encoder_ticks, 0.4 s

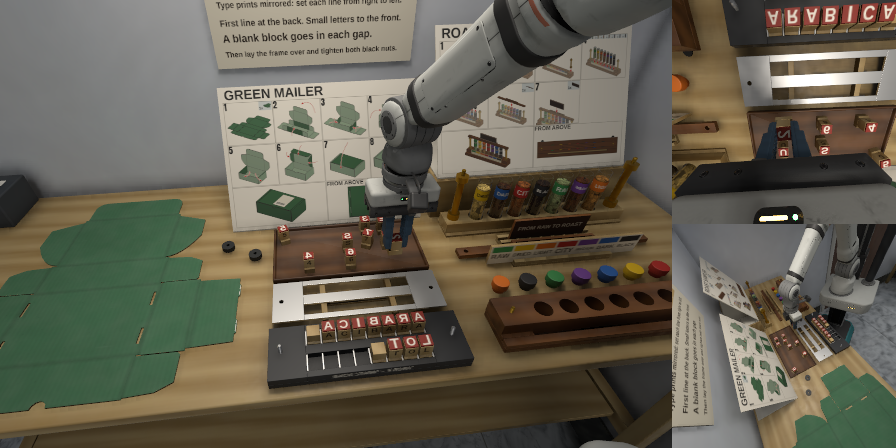R joints 15 24 110 1 46 15, 534 -127 85, 0 1 -100, 51 86 1, 18. Torso joints 419. Base. Camera 226 261 521, 60 -49 -63, -64 -77 -1
2220,2322,3299,2054,2570,2224,18,419,0,0,2048

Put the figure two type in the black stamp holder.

2132,2244,3419,2114,2551,1764,0,419,0,0,2048
